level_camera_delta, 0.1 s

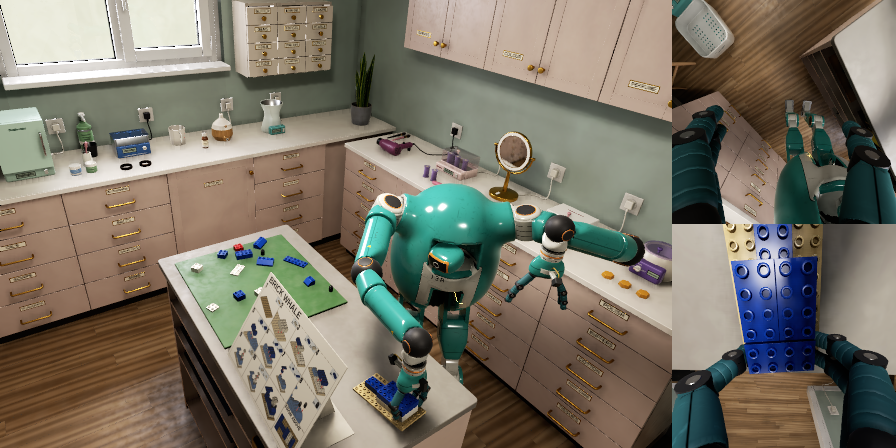R 244 1059 870, 2 100 2, 77 -3 64, 60, tips 0 -42 145, 12 35 146, -12 35 146. L 607 839 1068, 0 100 0, -100 0 8, 126, tips 0 75 145, 12 -74 147, -12 -74 147. Base. Camera 1105, 3 50 86, 100 -5 0

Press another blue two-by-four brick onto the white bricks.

R500500500500500500504t500498500i500504500m500504500 L500501500
